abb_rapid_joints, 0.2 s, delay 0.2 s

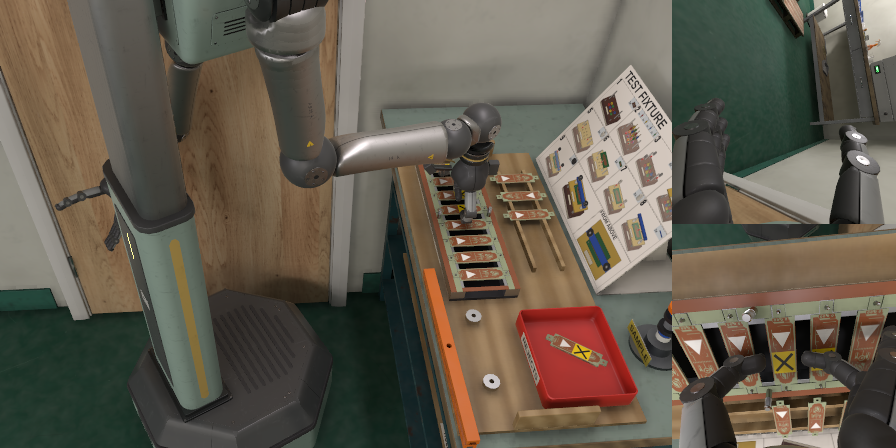R joints 2 -2 13 91 -18 -92 -57, 466 -282 822, 1 2 -100, 46 89 2, 36, tips 0 -28 128, 23 102 129, 0 26 131, -23 102 129. L joints 5 -6 120 33 58 4 -150, -218 254 655, -87 -17 -47, -50 39 77, 126, tips 0 76 145, 23 -74 147, 0 -74 147, -23 -74 147. Torso joints 903. Base. Camera -353 -1021 1845, 39 58 -71, 85 -53 3
T_ROB_R: MoveAbsJ [1.6,-1.7,12.9,91.0,-17.9,-92.2,-57.5], vmax, fine, tool0;
T_ROB_R: g_MoveTo 36.3;
T_ROB_R: Set_thumb [0.0,-28.1,128.4];
T_ROB_R: Set_index [23.0,102.3,129.4];
T_ROB_R: Set_middle [0.0,25.9,131.1];
T_ROB_R: Set_ring [-23.0,102.1,129.4];
T_ROB_L: MoveAbsJ [5.4,-5.7,120.2,32.9,58.4,4.1,-150.2], vmax, fine, tool0;
T_ROB_L: g_MoveTo 126.1;
T_ROB_L: Set_thumb [0.0,75.7,144.9];
T_ROB_L: Set_index [23.0,-74.1,146.5];
T_ROB_L: Set_middle [0.0,-74.1,146.5];
T_ROB_L: Set_ring [-23.0,-74.1,146.5];
Set_torso [903.1];
Set_base [0.0,0.0,0.0];

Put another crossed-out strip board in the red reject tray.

T_ROB_R: MoveAbsJ [1.7,-1.4,12.6,90.0,-17.8,-91.1,-57.3], vmax, fine, tool0;
T_ROB_R: g_MoveTo 28.6;
T_ROB_R: Set_thumb [0.0,-23.7,128.9];
T_ROB_R: Set_index [23.0,102.1,129.4];
T_ROB_R: Set_middle [0.0,19.9,130.1];
T_ROB_R: Set_ring [-23.0,101.6,129.6];
T_ROB_L: MoveAbsJ [5.5,-5.7,120.2,33.0,58.4,4.1,-150.2], vmax, fine, tool0;
Set_base [-0.1,0.0,0.0];
